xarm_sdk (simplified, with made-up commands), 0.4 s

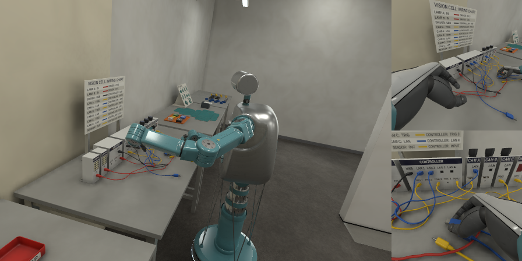R 529 -64 15, 25 62 -74, 93 -38 0, 3, tips 16 34 124, 16 60 125, 6 44 67. L 517 401 232, -23 -63 -74, -94 34 0, 12, tips 15 -28 125, 15 -66 125, 6 -44 74. Base. Camera 98 1359 694, 17 -94 -31, -96 -22 14
right.set_servo_cartesian([528.9, -63.9, 14.8, 180.0, -42.0, 67.8])
right.set_gripper_position(28)
right.move_thumb(16.0, 33.8, 123.6)
right.move_index(16.3, 60.4, 124.7)
right.move_middle(6.3, 43.5, 67.1)
left.set_servo_cartesian([516.7, 401.4, 231.8, 179.9, -41.9, -109.9])
left.set_gripper_position(109)
left.move_thumb(15.2, -27.6, 124.6)
left.move_index(15.0, -66.2, 125.1)
left.move_middle(6.4, -43.7, 74.1)
base.move(0.0, 0.0, 0.0)

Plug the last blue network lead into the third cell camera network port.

right.set_servo_cartesian([528.7, -63.8, 42.4, 180.0, -42.0, 67.8])
right.set_gripper_position(0)
right.move_thumb(17.0, 47.2, 119.4)
right.move_index(18.3, 46.4, 119.6)
right.move_middle(6.3, 43.5, 63.6)
left.set_gripper_position(108)
left.move_thumb(15.3, -27.6, 124.6)
left.move_index(15.2, -65.9, 125.0)
left.move_middle(6.3, -44.2, 73.5)
base.move(0.0, -0.2, 0.0)
